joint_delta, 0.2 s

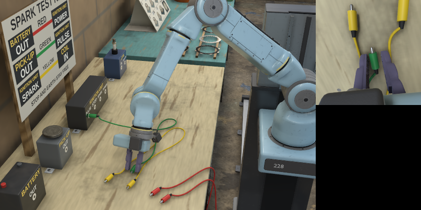R joints 85 45 28 106 3 21 -70, 355 -473 866, 44 -7 -90, -16 -99 -1, 20. Torso joints 504. Base. Camera 1264 -220 1619, -85 -17 -50, -20 98 -1

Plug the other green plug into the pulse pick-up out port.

R510498504507499499495500 B500500500
